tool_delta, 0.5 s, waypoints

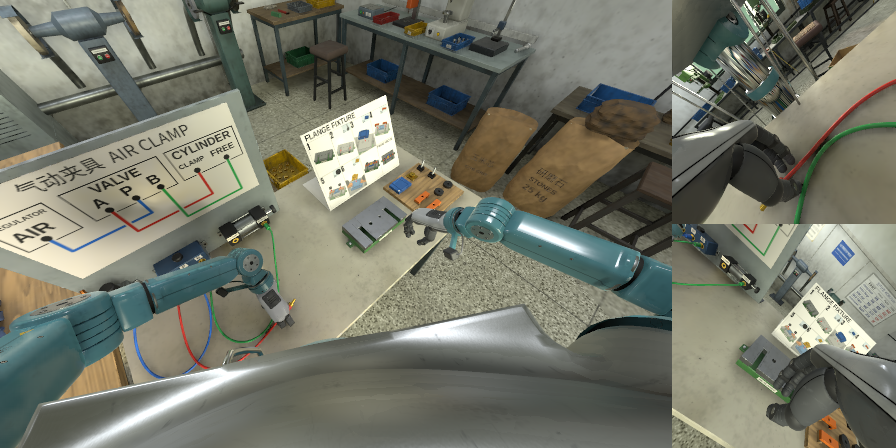R 228 553 331, 0 100 0, -58 0 82, 20, tips 15 29 124, 24 64 125, 6 65 125. L -163 701 150, -1 100 2, -70 -2 71, 20, tips 15 -29 125, 24 -65 126, 6 -64 126. Base. Camera 716, 0 83 56, 100 0 0

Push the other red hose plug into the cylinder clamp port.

R500500500500500500499t500500500i500500500m500500500 L500499503500500500480t500490500i499513500m500512500 B500500500
